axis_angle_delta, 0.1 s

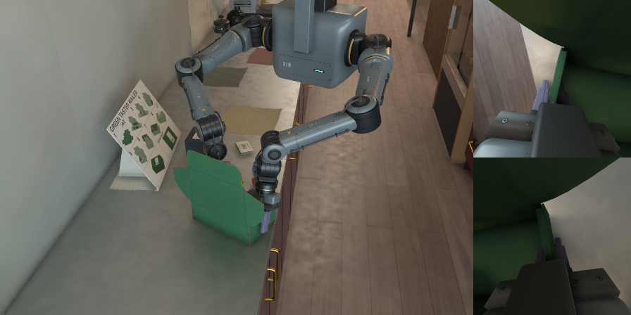R 610 -111 21, 36 -3 -93, -3 -100 2, 13. L 617 122 31, 38 8 -92, 0 -100 -8, 17. Base. Camera 1596 728 1063, -68 -48 -55, -55 83 -4

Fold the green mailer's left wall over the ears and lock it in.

right position: -0.1 -0.2 -0.4; rotation: -0.94 -0.31 -0.15 2.8; gripper: 0.7
left position: 0.0 0.7 -0.9; rotation: 0.92 0.25 0.30 1.6; gripper: 1.5
base: 0.0 0.0 0.0
